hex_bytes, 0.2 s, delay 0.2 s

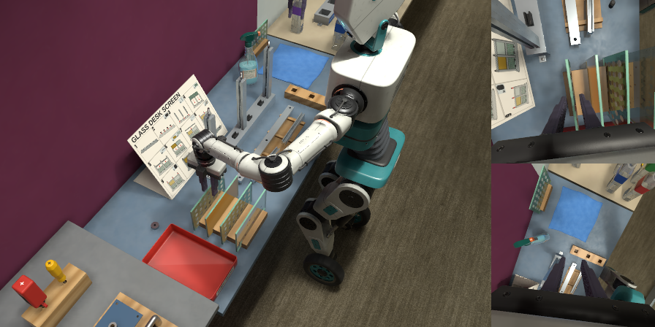R 202 990 1623, 0 100 0, 97 0 -25, 39. L -140 1270 933, 0 100 -1, 87 0 -49, 32. Base. Camera 2108, -1 77 64, 100 1 0

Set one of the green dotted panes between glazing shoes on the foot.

800800800800800800B24800800800800800800FFF800800800
